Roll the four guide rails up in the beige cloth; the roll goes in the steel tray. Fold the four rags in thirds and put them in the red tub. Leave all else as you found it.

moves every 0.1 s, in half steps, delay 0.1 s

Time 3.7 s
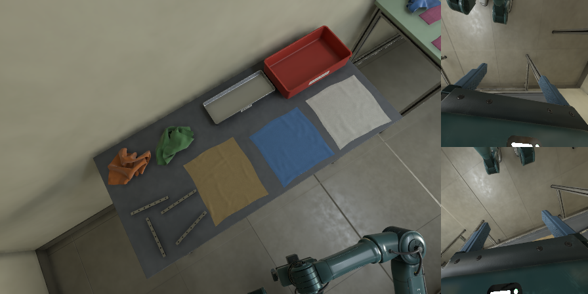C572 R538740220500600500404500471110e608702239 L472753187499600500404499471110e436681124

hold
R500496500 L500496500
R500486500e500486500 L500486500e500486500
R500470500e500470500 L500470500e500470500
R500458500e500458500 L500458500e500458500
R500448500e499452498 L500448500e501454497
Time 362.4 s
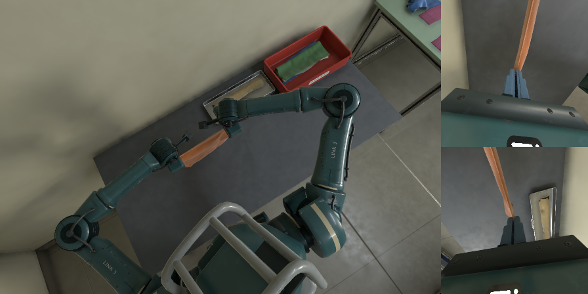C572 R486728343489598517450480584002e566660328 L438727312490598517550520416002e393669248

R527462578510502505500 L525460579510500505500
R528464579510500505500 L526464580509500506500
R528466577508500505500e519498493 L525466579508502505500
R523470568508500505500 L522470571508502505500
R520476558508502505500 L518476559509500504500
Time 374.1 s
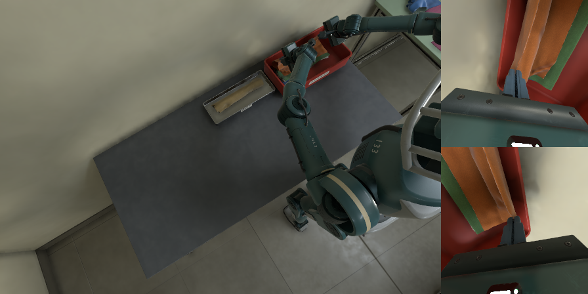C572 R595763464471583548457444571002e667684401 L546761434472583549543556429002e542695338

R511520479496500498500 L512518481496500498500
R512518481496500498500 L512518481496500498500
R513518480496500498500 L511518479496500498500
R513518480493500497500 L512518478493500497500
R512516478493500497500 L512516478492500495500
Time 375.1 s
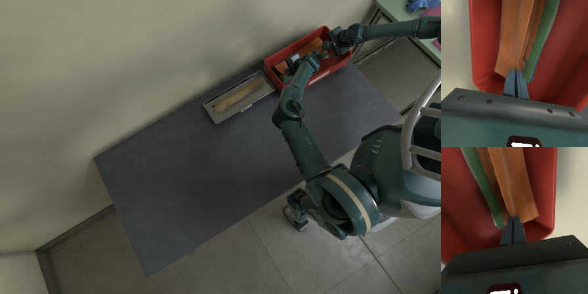C572 R600771455475588542455452575002e672686401 L552769425475587542545549425002e537697337

L500500500
hold
hold
R502500499 L501500497
R502500496 L502500496
R502502496 L502502496
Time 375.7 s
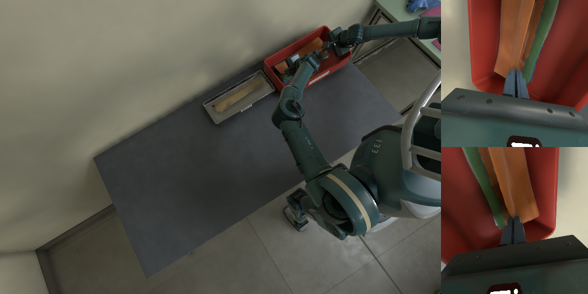C572 R601771454475588542455452575002e672686400 L552769424476587542545549425002e537697337

R503502493500500500510 L504502495500500500510
R503500493500500500506 L503500493498500501506
R503496493499500498507e500490500 L503496493497500499508e498498501
R504496495497500499500 L503496493e494496499
R503496493497500499509 L503496493499500498512e496494500
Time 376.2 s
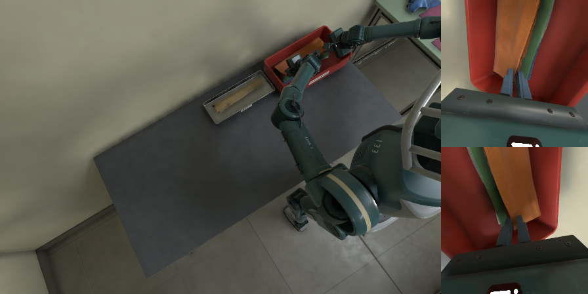C572 R602771453476588541454452575014e673685400 L553769423476588541545548425013e536696336

R505496492497500499500 L505496492499500498500
R504494491497500499507 L506494491497500499507
R505496490 L505494490497500499500
R507492489498500497504 L507492489496500498504
R509486488495500496500 L506486487496500498500
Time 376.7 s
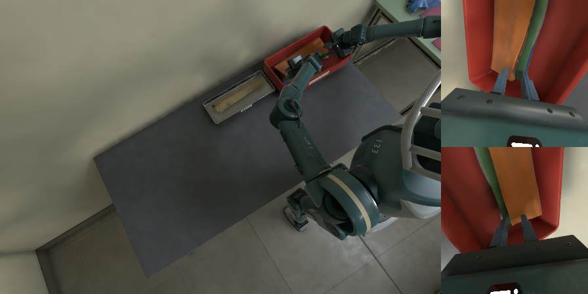C572 R603769450476589539454454576032e674684400 L554767421477589540546546424032e535695336

R509478485493500497504 L508480486493500497504
R509472485492500495500 L509472485492500495500
R508466486491500494506 L509466485491500494506
R504462488489500493500 L505462490489500493500
R505458492487500494506 L503458493487500494506
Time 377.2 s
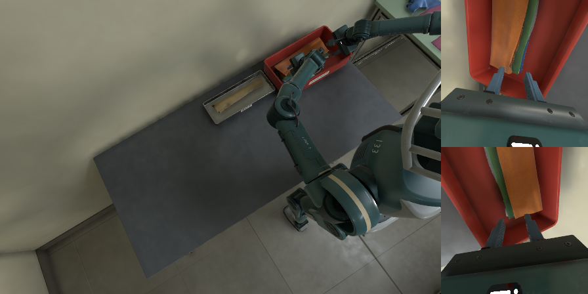C572 R605762447480592533452461579042e677680399 L557761417481592534548539421042e532691335

R506456494486500492500 L503456493486500492500
R506452494488500491506 L503454493486500492506
R502454492488500491500 L503452493486500492500
R503456493486500492506 L503458493487500494506
R502468496490500495500 L502468496490500495500
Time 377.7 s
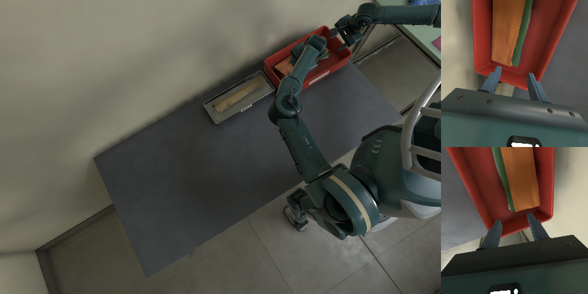C572 R606750445487597522450474583058e677675399 L558748415488597522550525417058e533686336

R501478497493500497500e490482499 L502478499
R499490498496500498500e494490499 L500490500496500498500
Re496498500 L499498498
hold
hold
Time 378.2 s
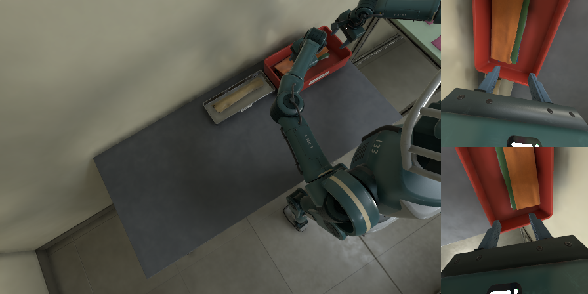C572 R606746444489598517450480584060e675673399 L558745414490598518550520416060e534684336

R507496489500500500504 L503496489502500499504
R514492477499500503507 L508492474502500499508
R520488464 L511488460503500498500
R524486455498498504504 L515484451502500496503
R527484448498498504500 L518482442501500494500
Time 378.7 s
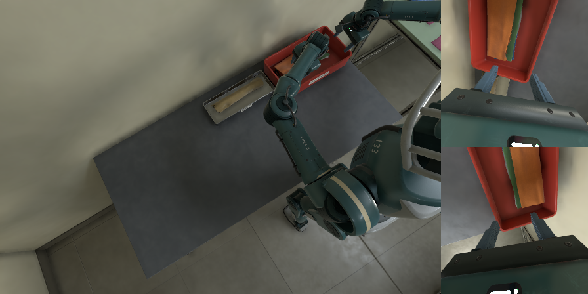C572 R609745439488598517450479584071e680672397 L560743408491598520550521416071e529682334

R530482442496498505504 L521480435501502494504
R534480437496498505500 L521480431503502493500
R535478434496498505504 L520480426503502493504
R535478434496500505500e557498470 L522478425501500494500
R534478437496500505503 L521478428501500494504
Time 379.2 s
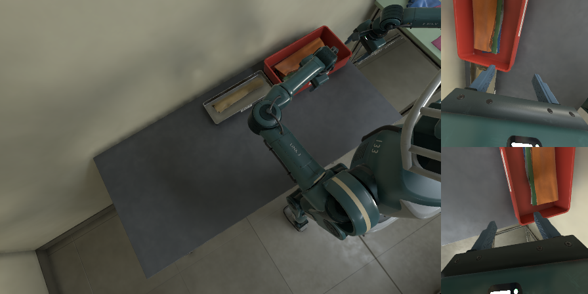C572 R618739423483597514449479584079e695671392 L565738390496597523550522416079e516677326

R531480439496498505500 L520480434501502494500
R529484444496498505504 L519482439501502494503
R526486451 L516484446
R521488459497500502504 L514486454500500496504e488484484
R515490472 L511490468
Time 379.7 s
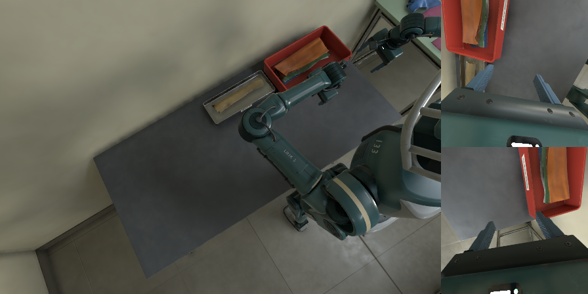C572 R626735408479597512450479584090e709674383 L570733374500597525550521416090e509674319

R510494482498498501500 L506494480501500497500
hold
R501500497 L501500497
R500500500
hold
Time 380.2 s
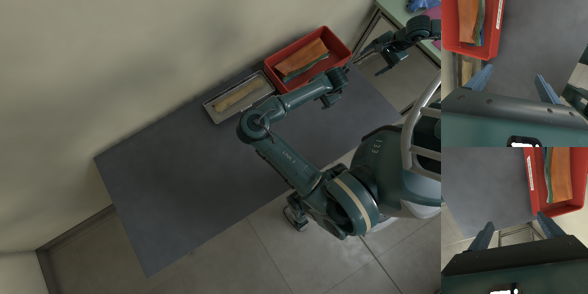C572 R627733404478597511449479584090e712675381 L571732370502597525551521416090e508672317

hold
hold
hold
hold
hold
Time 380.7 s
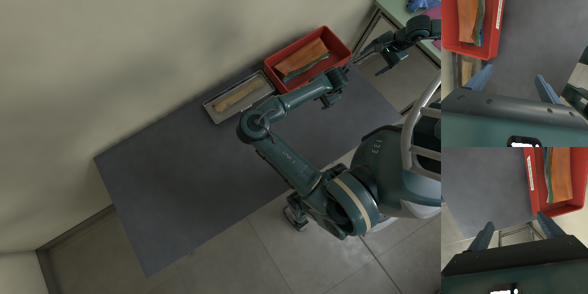C572 R627733404478597511449479584090e712675381 L571732370502597525551521416090e508672317

done
